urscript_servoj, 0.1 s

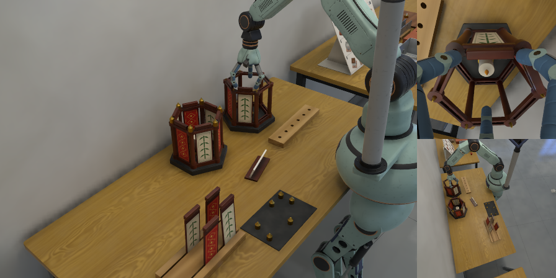R joints 4 38 91 9 48 -9, 546 -14 213, -1 11 -99, 100 -1 -2, 100, tips 0 -43 145, 41 26 147, -71 41 146. Torso joints 321. Base. Camera -390 1222 1069, 55 -59 -59, -75 -66 -4
servoj([0.0741, 0.6651, 1.5926, 0.1499, 0.8431, -0.1595])
rq_move(76)
set_thumb([0.000, -0.043, 0.145])
set_index([0.041, 0.026, 0.147])
set_middle([-0.071, 0.041, 0.146])
set_torso([0.321])
set_base([0.000, 0.000, 0.0000])

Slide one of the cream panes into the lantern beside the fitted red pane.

servoj([0.0741, 0.6358, 1.5839, 0.1444, 0.8811, -0.1519])
set_thumb([0.000, -0.042, 0.145])
set_index([0.042, 0.026, 0.147])
set_middle([-0.072, 0.041, 0.146])
